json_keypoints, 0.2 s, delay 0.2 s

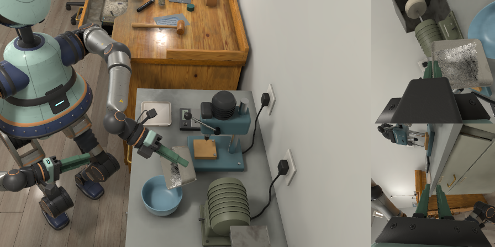R 392 -74 55, 21 95 -22, -3 -21 -98, 16. L 708 60 214, 78 41 -47, -51 -1 -86, 3. Camera 1090 -424 1075, -42 52 -74, 73 68 7
{"right": {"points": [367.2, -188.7, 81.3, 393.0, -70.4, 73.1, 391.8, -78.2, 37.5]}, "left": {"points": [614.4, 11.5, 270.2, 702.5, 60.3, 203.9, 714.1, 60.6, 223.4]}}

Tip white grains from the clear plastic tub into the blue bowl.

{"right": {"points": [367.0, -188.7, 81.4, 392.8, -70.4, 73.3, 391.6, -78.2, 37.7]}, "left": {"points": [605.3, -11.8, 255.6, 697.4, 45.1, 203.0, 706.7, 43.0, 220.6]}}
